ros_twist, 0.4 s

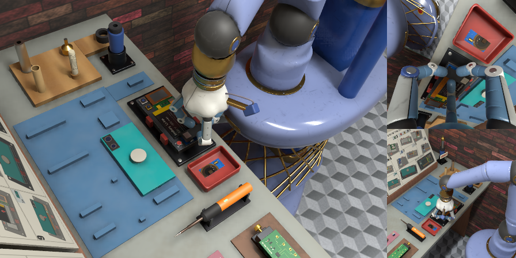R 388 81 35, 1 0 -100, 100 0 1, 20, tips 0 -17 132, 16 9 132, -17 9 132. Camera 760 442 707, -43 -44 -79, -79 60 10

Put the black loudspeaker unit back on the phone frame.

twist: {linear: {x: -0.001, y: 0.000, z: -0.005}, angular: {x: 0.01, y: 0.03, z: 0.02}}
gripper: {position: 0.006}
thumb: {thumb_x: 0.000, thumb_y: 0.000, thumb_z: 0.000}
index: {index_x: 0.000, index_y: 0.000, index_z: 0.000}
middle: {middle_x: 0.000, middle_y: 0.000, middle_z: 0.000}
